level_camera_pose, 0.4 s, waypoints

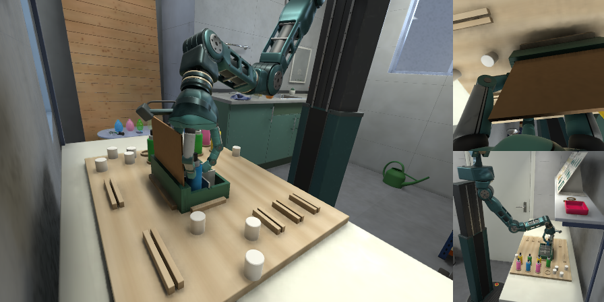R -55 196 405, 0 100 1, 6 -1 100, 28, tips 0 -21 151, 20 11 152, -20 12 152. Base. Camera 1158, 3 35 94, 100 -8 0
R486549351500600501506499600028t500500500i500500500m500500500 B500500500

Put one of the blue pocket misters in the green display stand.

R486550351500600501506499600030t500499500i501500500m499500500
